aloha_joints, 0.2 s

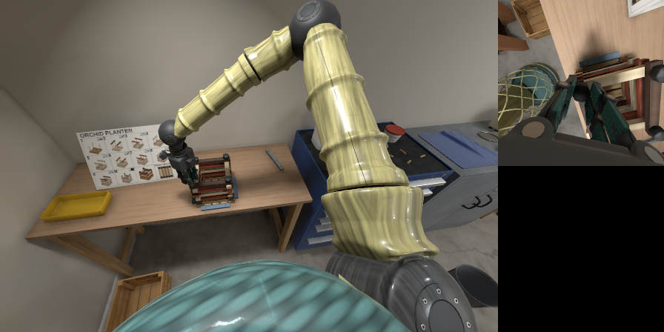R joints 119 23 47 110 109 55 -149, 672 -37 197, -1 0 -100, 64 -77 0, 26. Torso joints 790. Base. Head -27 46. Camera 122 -37 780, 62 -32 -72, -45 -89 0
[2.081, 0.403, 0.829, 1.923, 1.908, 0.962, -2.607, 0.24, 0.790, 0.000, 0.000, 0.000, -0.472, 0.803]

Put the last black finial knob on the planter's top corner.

[2.085, 0.411, 0.825, 1.935, 1.903, 0.961, -2.604, 0.00, 0.790, 0.000, 0.000, 0.000, -0.471, 0.803]
